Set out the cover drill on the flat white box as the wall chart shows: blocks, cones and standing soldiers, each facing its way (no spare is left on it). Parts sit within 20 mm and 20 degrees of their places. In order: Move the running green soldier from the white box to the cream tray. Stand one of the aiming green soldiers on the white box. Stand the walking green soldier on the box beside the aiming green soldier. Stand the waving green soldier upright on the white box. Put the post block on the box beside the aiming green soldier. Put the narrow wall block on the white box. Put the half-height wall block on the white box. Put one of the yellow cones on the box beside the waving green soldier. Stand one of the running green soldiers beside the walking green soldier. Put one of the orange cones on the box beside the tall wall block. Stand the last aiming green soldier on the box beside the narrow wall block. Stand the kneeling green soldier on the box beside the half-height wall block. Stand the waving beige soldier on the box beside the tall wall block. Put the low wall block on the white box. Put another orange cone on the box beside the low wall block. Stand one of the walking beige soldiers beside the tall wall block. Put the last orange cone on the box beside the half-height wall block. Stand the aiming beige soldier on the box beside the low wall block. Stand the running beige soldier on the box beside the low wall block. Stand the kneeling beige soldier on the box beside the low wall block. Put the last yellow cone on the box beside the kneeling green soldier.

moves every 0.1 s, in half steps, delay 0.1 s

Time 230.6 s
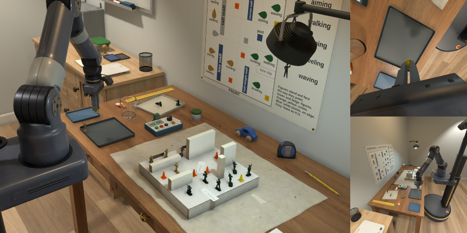C526 R416679628500600500479500402009e407556576

R572498399499516502500
R573498402497516500500
R574498400498516499500
R574498400500516500500
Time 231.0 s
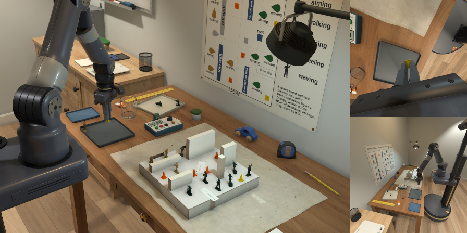C526 R432679606499600500467500406009e417549567

R574498400500518500500
R572500399498518499500
R572498399498516499500
R573498402498516499500
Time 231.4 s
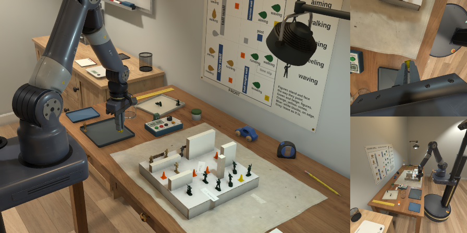C526 R448679585499600500455500411009e427544556

R574498403498516499500
R574500400498516499500
R574500400500516500500
R574500403500518500500
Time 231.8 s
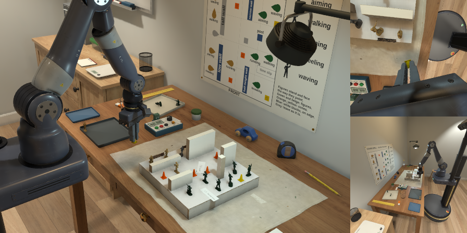C526 R464679563499600500444500417009e438543544

R574500403498518499500
R575500402498516499500
R577500400498516499500
R575500402498516499500
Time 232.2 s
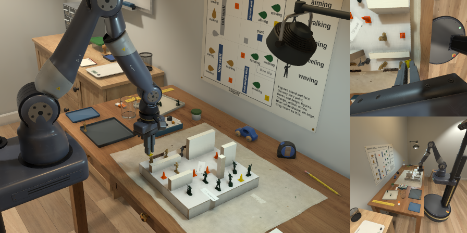C526 R480679542499600501434500425009e447543530

R575500402498516499500
R575500402498516499500
R575500402498518499500
R574504403498518499500
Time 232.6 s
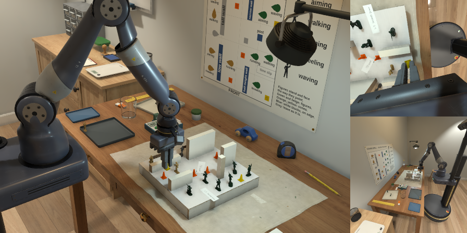C526 R496679521500600501425500434009e455546517

R571512408498516499500
R559532424498512499500
R544550443498510499500
R528556466
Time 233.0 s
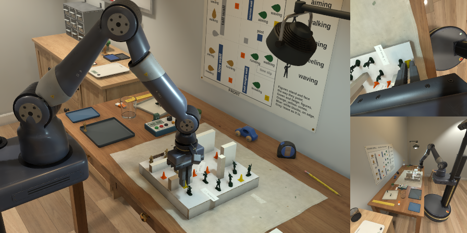C526 R510684502500600501418500442009e463553506

R512550484
R504534495
R500520500500500500500
R499508502
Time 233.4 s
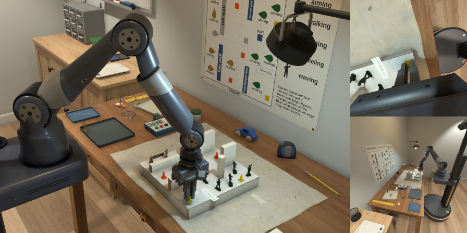C526 R513693499500600500417500444009e470562502

R499502502500500500508
hold
hold
hold
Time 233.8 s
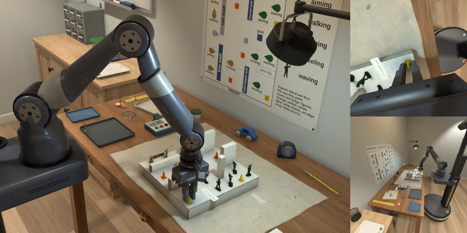C526 R513694499500600500417500444017e471563502

hold
R498498499
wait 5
R499500502
hold
hold
hold
hold
R497496500
R497478500
R496458499500500500514
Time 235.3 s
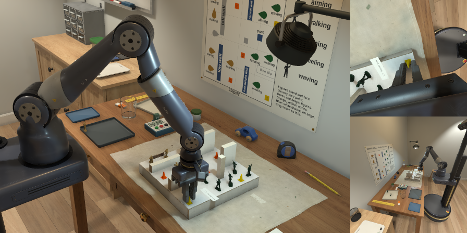C526 R513694499500600500417500444017e471562503

R492446501
R487446500500500500524
R484446501
R483448500500500500519
